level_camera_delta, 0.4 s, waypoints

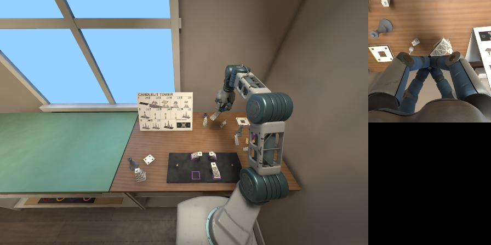R 247 510 636, 2 99 16, -65 -11 75, 1, tips 0 -9 156, 10 0 156, 0 11 157, -11 0 157. Base. Head 0 45. Camera 754, 0 71 71, 100 0 0

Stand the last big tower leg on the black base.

R431459354494462497499t500534472i454500453m500453454r548500452 B500500500
